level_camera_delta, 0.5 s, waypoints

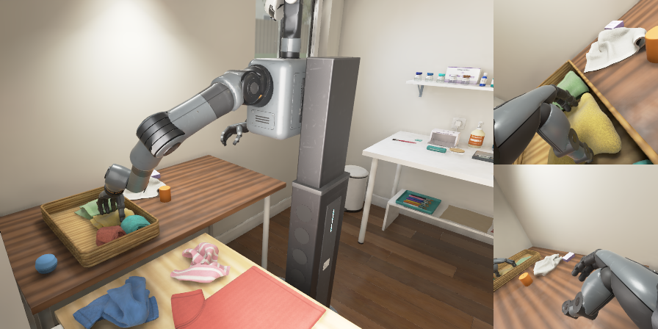R -81 452 1501, -34 63 -69, -90 0 44, 50, tips 17 14 124, 27 80 125, 6 81 125, -16 81 121. L -483 601 1019, -1 100 0, 72 1 -70, 81, tips 16 2 124, 28 -95 125, 6 -95 125, -17 -96 121. Base. Camera 1378, 1 36 93, 100 -2 0

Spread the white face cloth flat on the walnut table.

R500500500500500500499t500500500i500501500m500501500r500501500 L499472502500500500504t501501500i500498500m500497500r500497500 B500500500
